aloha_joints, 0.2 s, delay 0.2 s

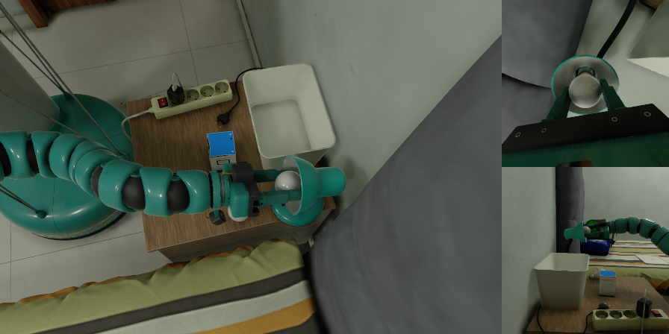R joints 12 11 -30 21 -2 -21 100, 799 129 244, 75 63 -19, -62 57 -54, 53. Torso joints 324. Camera 852 -116 900, -19 33 -92, 85 52 1
[0.214, 0.191, -0.522, 0.372, -0.032, -0.358, 1.743, 0.49, 0.324]

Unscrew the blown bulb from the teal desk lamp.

[0.046, 0.207, -0.360, 0.403, 0.138, -0.370, 1.129, 0.47, 0.324]
